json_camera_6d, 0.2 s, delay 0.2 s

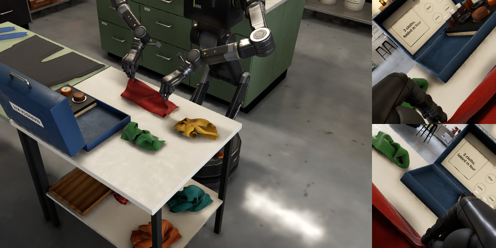R -268 -228 1842, -13 91 39, -35 32 -88, 0, tips 14 48 123, 24 51 126, 5 37 120, -10 44 55, -22 42 51. L -98 -128 1722, -26 84 47, 81 -7 59, 0, tips 14 -36 125, 24 -47 125, 7 -50 127, -10 -43 56, -22 -42 51. Base. Camera 1044, 3 -79 -61
{"right": {"position": [-0.268, -0.228, 1.842], "rotation": [0.927, 0.251, -0.278, -0.351, 0.324, -0.879], "gripper": 0.000, "thumb": [0.014, 0.048, 0.123], "index": [0.024, 0.051, 0.126], "middle": [0.005, 0.037, 0.120], "ring": [-0.010, 0.044, 0.055], "little": [-0.022, 0.042, 0.051]}, "left": {"position": [-0.098, -0.128, 1.722], "rotation": [-0.531, -0.533, 0.659, 0.805, -0.074, 0.588], "gripper": 0.000, "thumb": [0.014, -0.036, 0.125], "index": [0.024, -0.047, 0.125], "middle": [0.007, -0.050, 0.127], "ring": [-0.010, -0.043, 0.056], "little": [-0.022, -0.042, 0.051]}, "base": [0.000, 0.000, 0.000]}

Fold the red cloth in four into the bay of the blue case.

{"right": {"position": [-0.258, -0.232, 1.853], "rotation": [0.928, 0.250, -0.278, -0.346, 0.293, -0.891], "gripper": 0.000, "thumb": [0.017, 0.063, 0.116], "index": [0.020, 0.037, 0.120], "middle": [0.005, 0.039, 0.121], "ring": [-0.010, 0.044, 0.055], "little": [-0.021, 0.042, 0.051]}, "left": {"position": [-0.088, -0.133, 1.733], "rotation": [-0.530, -0.529, 0.663, 0.797, -0.044, 0.603], "gripper": 0.000, "thumb": [0.021, -0.079, 0.101], "index": [0.016, -0.028, 0.115], "middle": [0.003, -0.027, 0.112], "ring": [-0.010, -0.043, 0.056], "little": [-0.022, -0.042, 0.051]}, "base": [0.000, 0.000, 0.000]}
